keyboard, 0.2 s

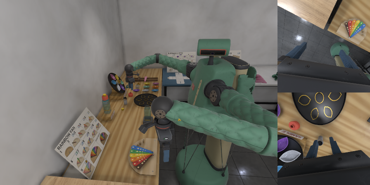R -131 738 1477, 0 100 0, 47 0 -88, 38. L 65 552 508, 0 100 0, -9 0 100, 110. Base. Camera 934, -3 47 88, 100 7 0

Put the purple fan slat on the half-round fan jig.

R> a7 w59 e14
